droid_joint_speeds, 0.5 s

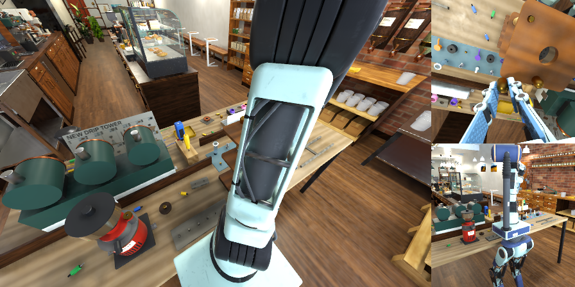R joints 44 11 -12 86 14 84 -90, 345 -332 429, 18 11 -98, -54 84 0, 21. Torso joints 384. Base. Head -32 45. Camera -10 92 723, 60 -37 -71, -52 -85 0

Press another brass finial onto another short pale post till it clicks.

[0.13, -0.22, -0.10, 0.18, -0.05, 0.10, -0.30, 0.91, 0.000, 0.000, 0.000, 0.000, 0.00, 0.00]
